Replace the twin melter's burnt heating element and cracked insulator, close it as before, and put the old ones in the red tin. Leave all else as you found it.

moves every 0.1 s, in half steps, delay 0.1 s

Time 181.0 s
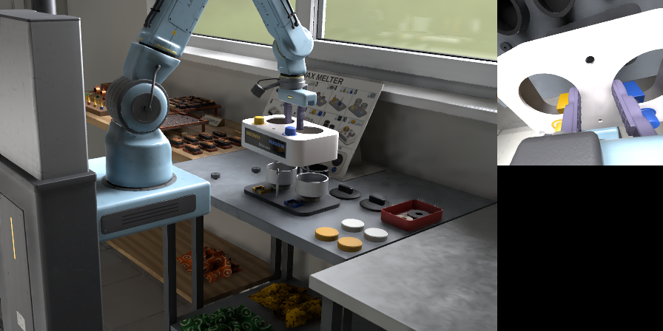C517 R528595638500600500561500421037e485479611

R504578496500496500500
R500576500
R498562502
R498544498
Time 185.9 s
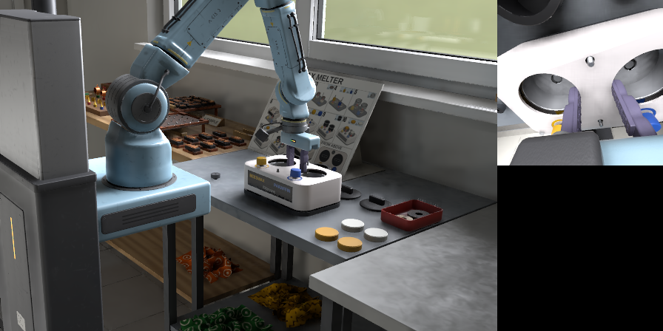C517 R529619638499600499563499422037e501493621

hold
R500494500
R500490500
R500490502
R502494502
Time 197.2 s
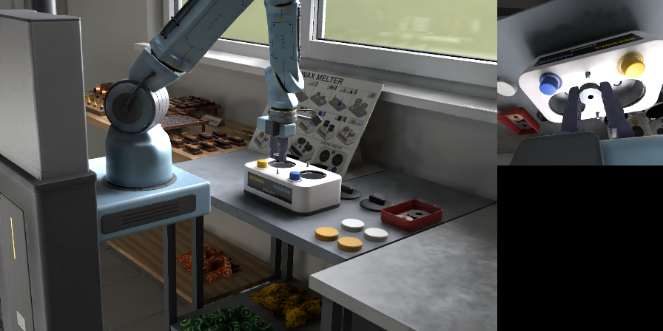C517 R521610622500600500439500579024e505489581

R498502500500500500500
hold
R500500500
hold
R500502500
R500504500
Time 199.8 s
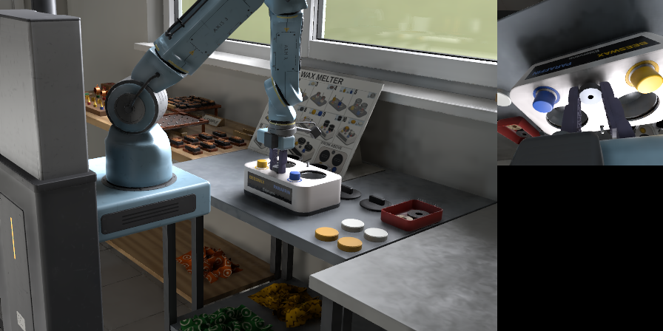C517 R521617622500600500450500586024e509492588

R490502500500612500500
R490502502500614500500
R490502504500618500500
R490502506500618500500
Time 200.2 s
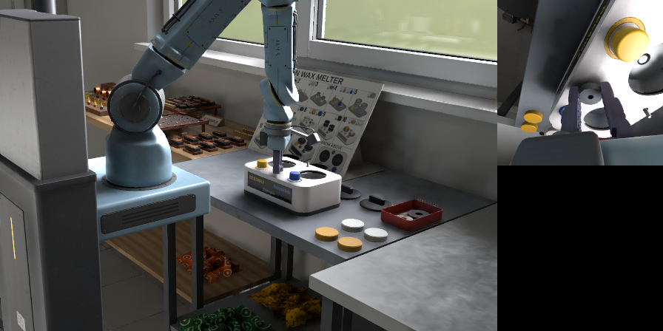C517 R518617622500600500529500596024e504489597

R492502508502620500500
R494502508502620500500
R496502510500620500500
R498502510500618502500
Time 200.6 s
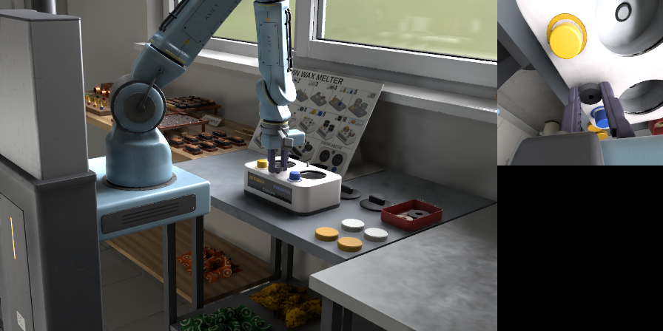C517 R516617623500600500592500539024e500487606

R500502510500620502500
R502502510500618500500
R504502508500618502500
R506502506500620502500
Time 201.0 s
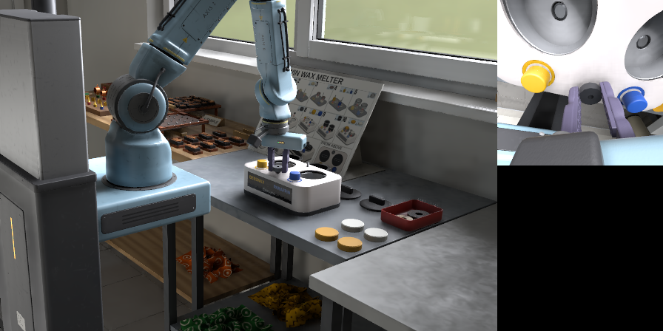C517 R517617626501600500589500454024e497487613

R508502504500618502500
R508502502502618502500
R510502500502620502500
R510502498502620502500
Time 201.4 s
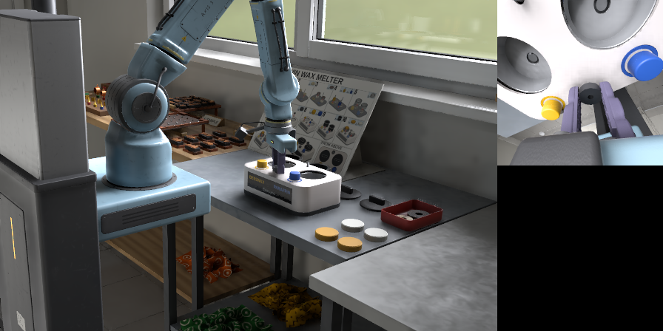C517 R519617627501600500520500402024e495488618

R508502496502616502500
R508502494502618502500
R506502492502620502500
R504502492502618502500
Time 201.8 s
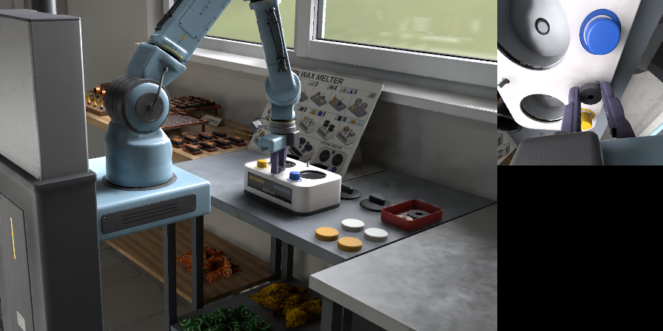C517 R521617626501600500436500423024e493489624

R504502490502618502500e486512537
R500502490502618502500e484514539
R498502490502618502500
R496502490502620502500
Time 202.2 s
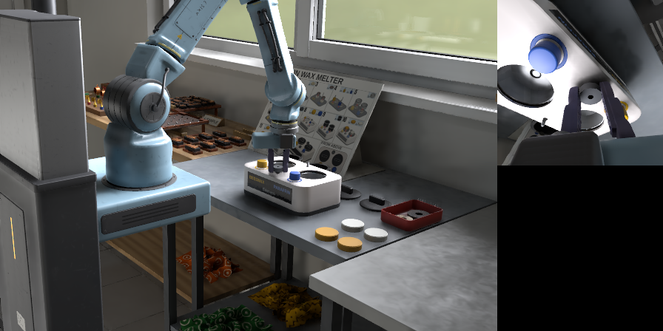C517 R522617624500600500400500499024e490491632

R494502490502618500500
R492502492502618500500
R492504494502618502500
R490504496502616502500
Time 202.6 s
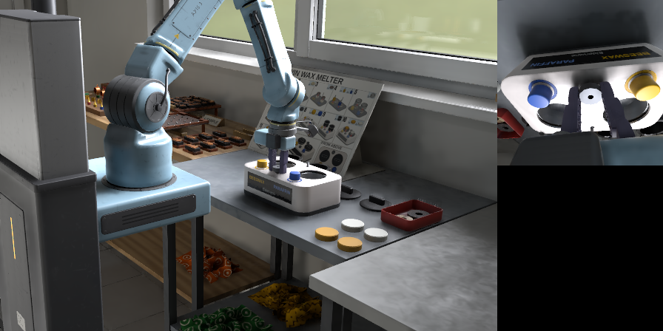C517 R521617622500600500437500578024e486494641

R490504498500616502500
R494502500500582502500
R498502500500536500500
R502502500500508500500
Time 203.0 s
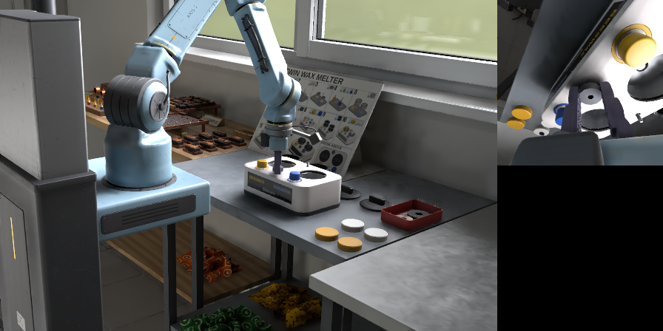C517 R519617621500600500509500600024e481499650

hold
R502502500500500500510
R502502498
R502500498500496500500
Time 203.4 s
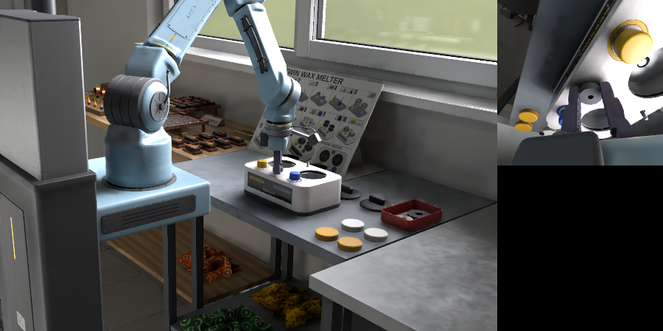C517 R519617621500600500514500599030e481499650

R504500498500462500500
R510500498500416500500
R514500499500390500500
R516498503500380500500
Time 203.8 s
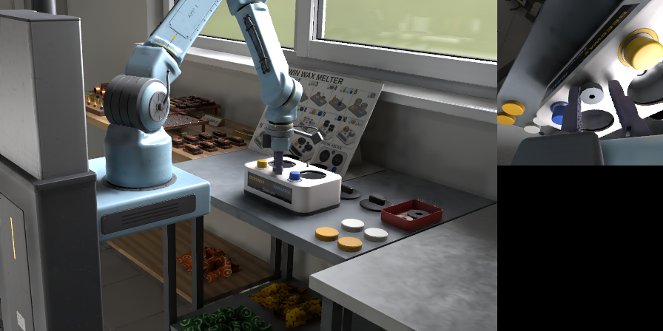C517 R520617621500600500484500599034e483497647

R514498509500378498500
R511500514500382498500
R507500516500380500500e520482455
R505500516498382500500e520486457
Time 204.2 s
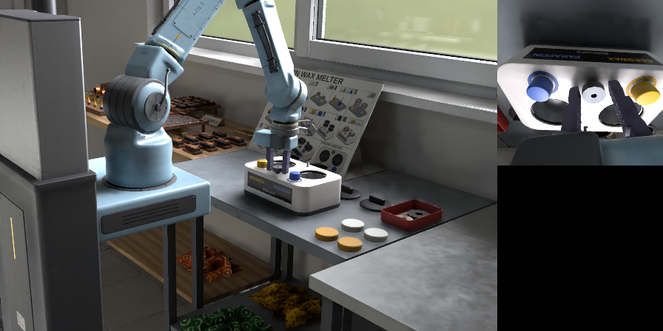C517 R523617622500600500413500548034e488493637

R501500516500380500500e516486463
R495500516500380500500e512490467
R493500514500380500500e512490467
R489500513500380500500
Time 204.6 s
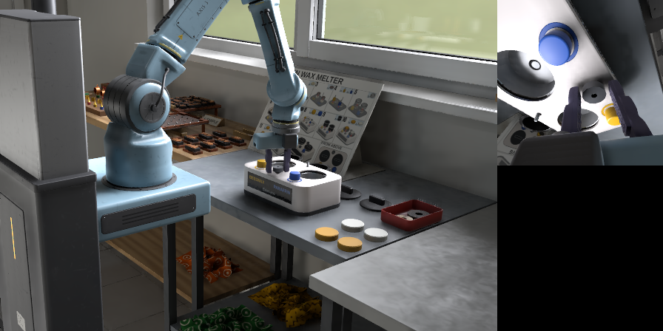C517 R523617626500600500408500462034e492490629

R486500511500382500500
R484500507500382498500
R484500503500380498500
R484500501498380500500
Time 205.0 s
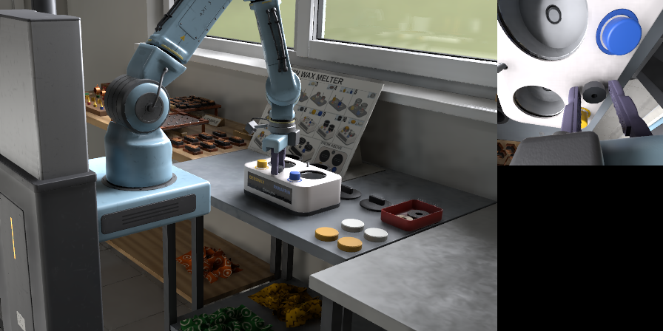C517 R520617628500600500472500404034e494488622

R484500497498380500500
R484500493500380500500
R487500489500384500500
R489500488500382500500
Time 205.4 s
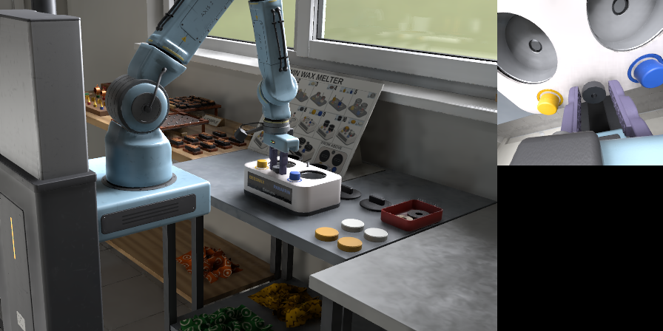C517 R517617627500600500558500419034e496487617

R493500486500382498500
R497500482500382498500
R499500482500380500500
R503500484500380500500
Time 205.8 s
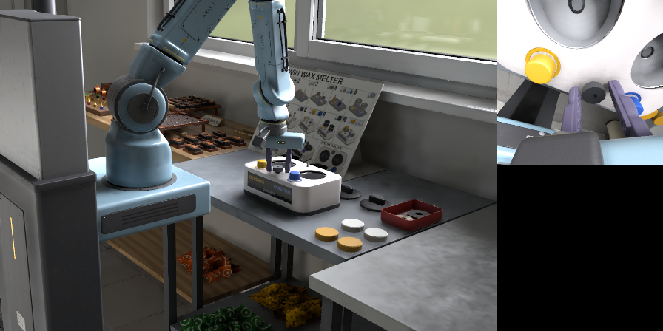C517 R515617625500600500600500494034e498487611

R507500486500382500500
R509500488500382500500
R514500489500384500500
R516500493500388500500
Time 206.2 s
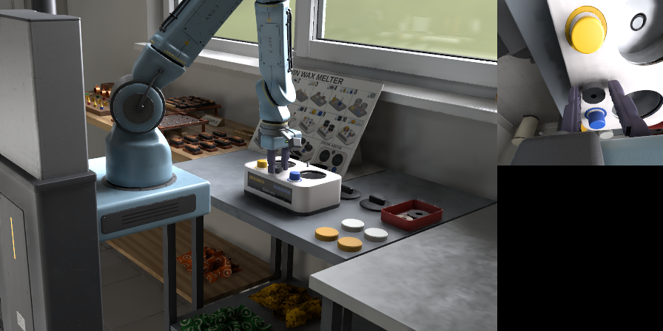C517 R516617622500600500566500575034e502488602

R512500499500414500500
R506500504500464500484
R498500506500522500500
R492500504500580500500
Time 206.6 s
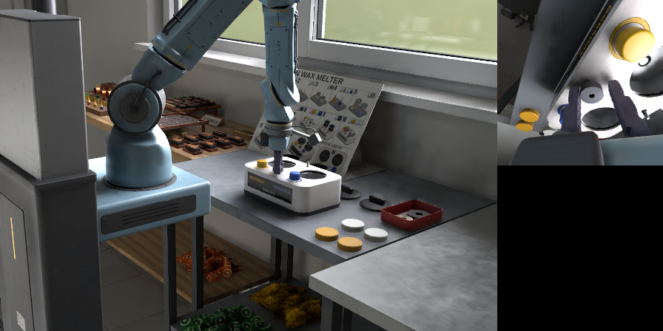C517 R519617621500600500513500599032e505490595

R488500507500612500500
R488500509500618500500
R490500510500620500500
R493500512500622500492
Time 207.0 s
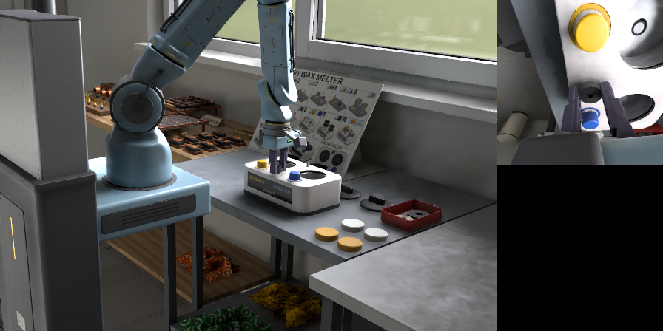C517 R517617622500600500574500567024e502488603

R497500514500620500500
R499500514500622500500
R503500514502620500500
R505500514502622500500
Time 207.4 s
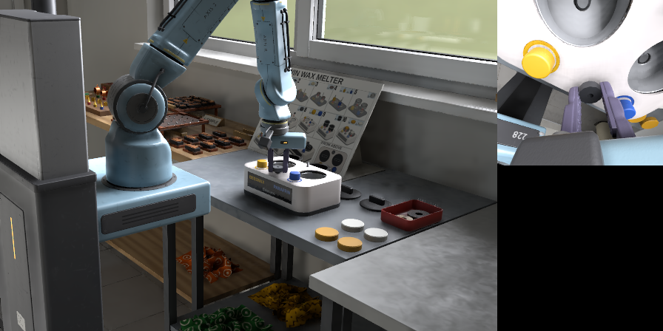C517 R516617625500600500599500484024e498487611

R509500512500620500500
R510500510500620500500
R512500507502620500500
R512500503502618500500
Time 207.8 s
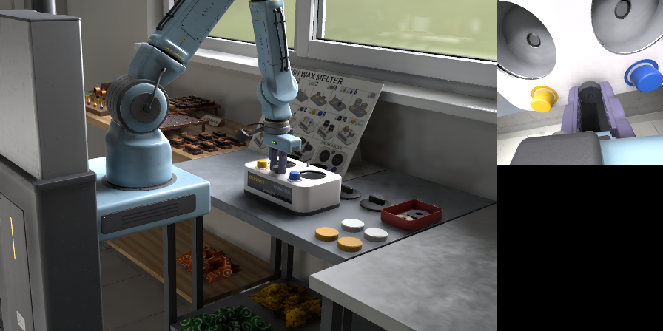C517 R518617627500600500547499412024e496487617

R514500501502618500500
R514500497502620500500
R512500495502620500500
R512502493502620500500
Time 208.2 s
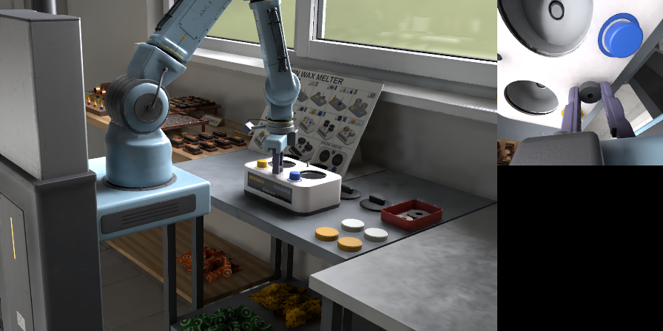C517 R521617627500600499450500413024e493489624

R510502490502618500500
R507502488502620500500
R503502488502618500500
R501502486500618500500
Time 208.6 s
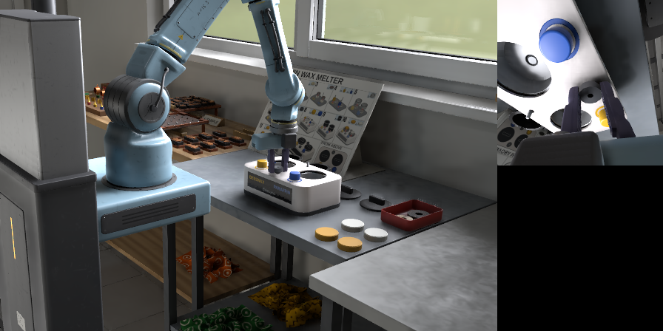C517 R522617625500600500404500474024e491490629

R497502488500618500500
R495502488500618500500
R494502490500616500500
R490502490502618502500
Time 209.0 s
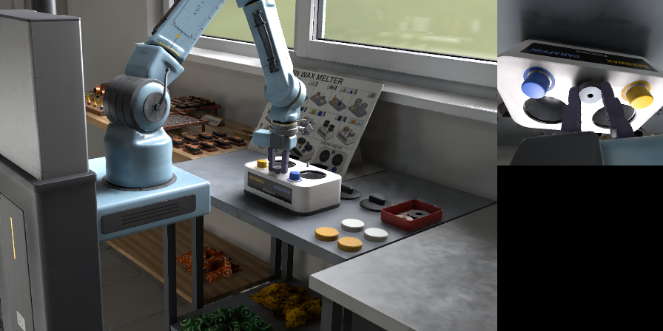C517 R522617622500600500419500559024e487493638

R488502495502620502500
R488502497500618500500
R490502498500588500500
R496502500500538500500
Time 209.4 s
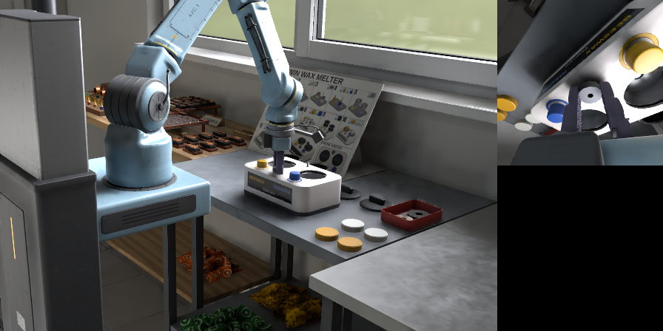C517 R519617621500600500496500600024e482498648

hold
R500502500500500500500
R500502500500500500510
hold
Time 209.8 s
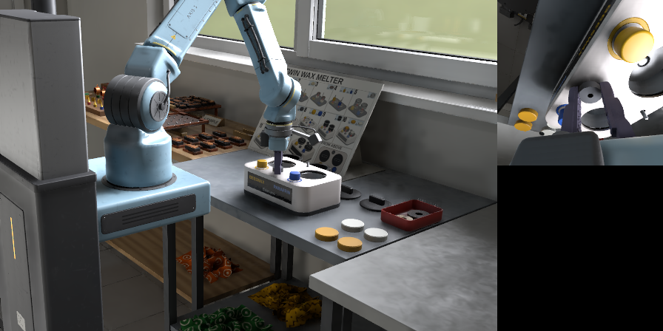C517 R519617621500600500513500599024e481499650

R500502498
R502500498500468500500
R508500498500420500500
R514500499500390500500
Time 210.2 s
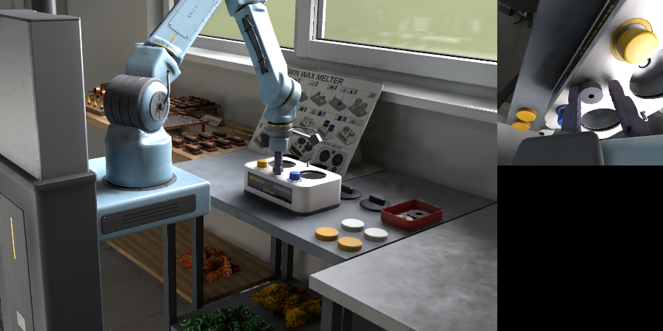C517 R519617621500600500505500600034e482498649

R516500503500382500500
R514498507500378500500
R513498511500380500500
R507500514500382498500
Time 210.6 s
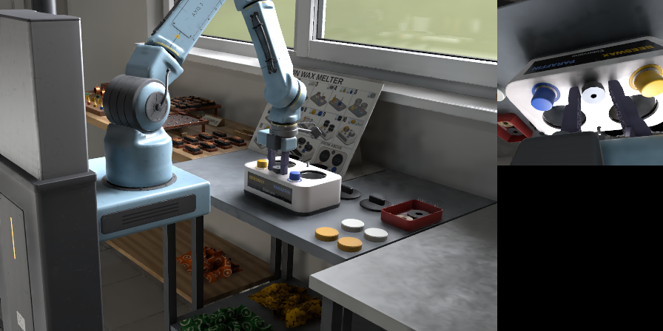C517 R522617621500600500427500568034e487494639

R505500516500380498500
R501500516500380500500
R497500518498382500500
R493500514498382500500
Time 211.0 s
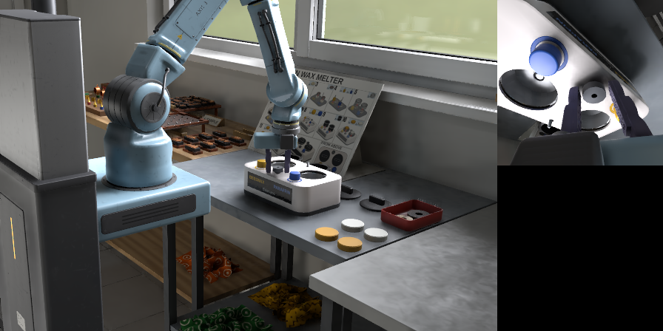C517 R523617625500600500401500485034e491491631

R489500513500382500500
R488500511500380500500
R486500507500384500500
R482500505500382500500
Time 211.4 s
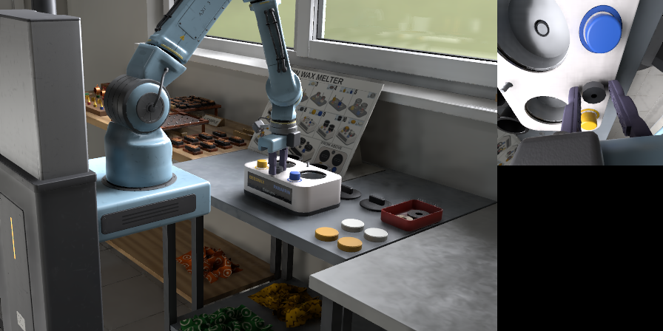C517 R521617628500600500460500408034e494489623

R482500501500380500500
R484500497500380498500
R486500493500382498500
R487500489500382500500
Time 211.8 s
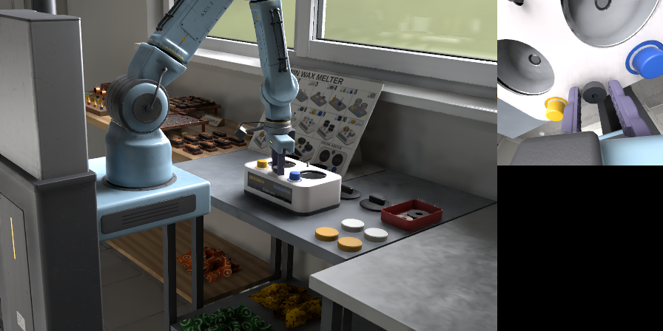C517 R518617628500600500537500407034e495488619

R489500488500382500500
R491500484498382500500
R495500484498382498500
R501500484500382500500
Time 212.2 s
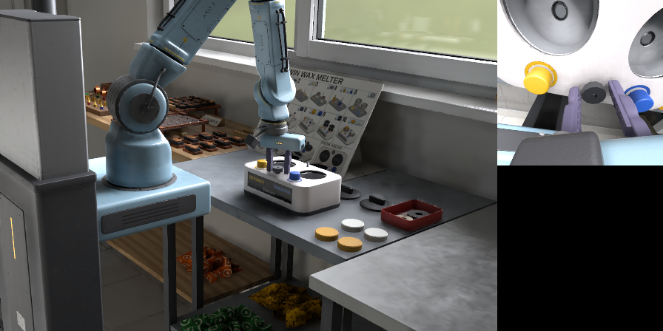C517 R515617625500600500596500470034e497487613

R503500484500382500500
R507500484500382500500
R509500488500380500500
R514500489500382500500
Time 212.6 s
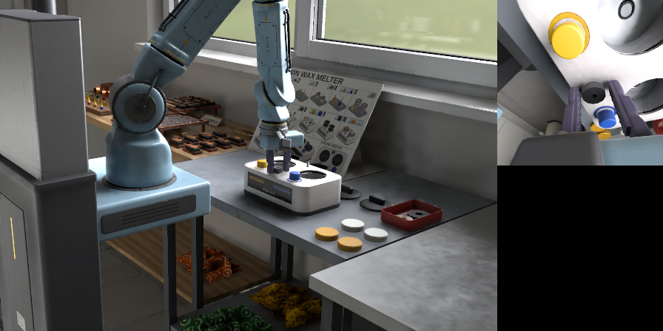C517 R516617622500600500583500556034e500487605

R514500493500386500500
R512500499500412500500
R506500502500458500500
R498500504500516500484
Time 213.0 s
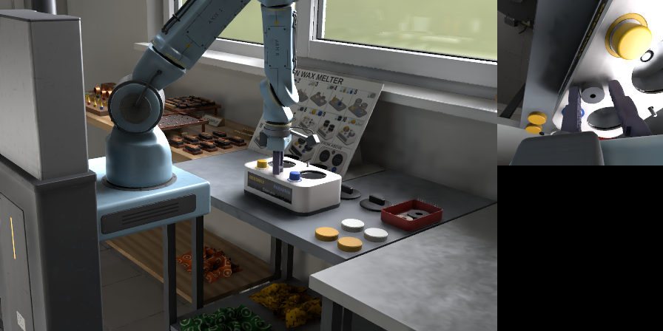C517 R519617621500600500514500599034e505489596

R492500506500574500500
R490500506502610500500
R490500510502620500500
R492500510500620500500
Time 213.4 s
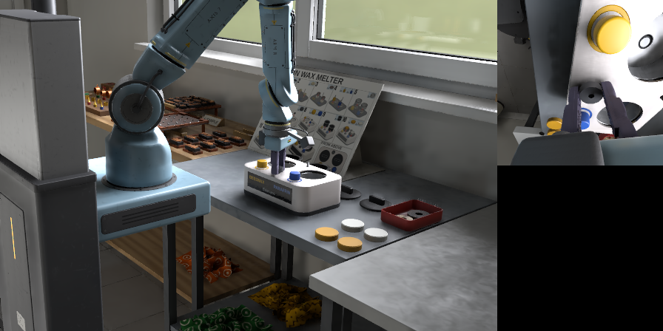C517 R517617622500600500565500576025e502488603

R495500512500620500500
R497500514500620500500
R501500514500622500490
R503500514500620500500
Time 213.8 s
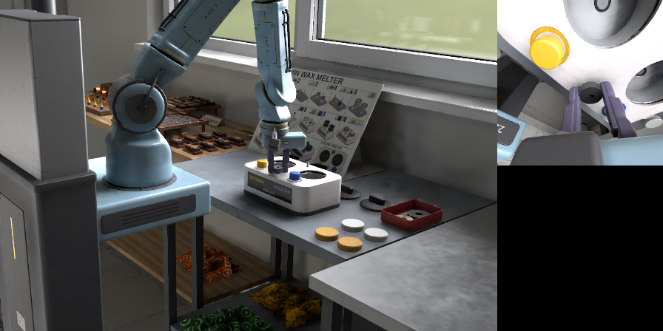C517 R516617624500600500600500507025e499487609

R505500512500620500500
R506500510500620500500
R508500508500620500500
R510500506502620502500
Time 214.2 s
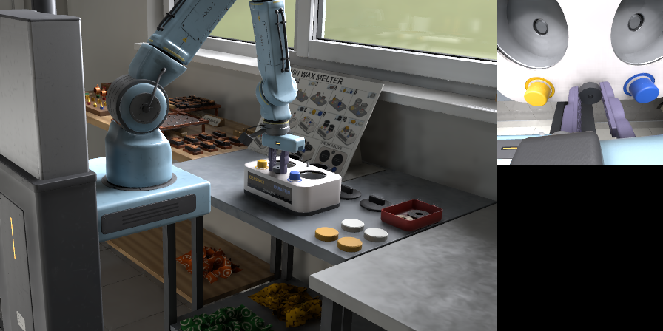C517 R517617627500600500568500426024e497488616

R510500504502618500500
R512500501502618500500
R512500497502618502500
R510500496502620502500
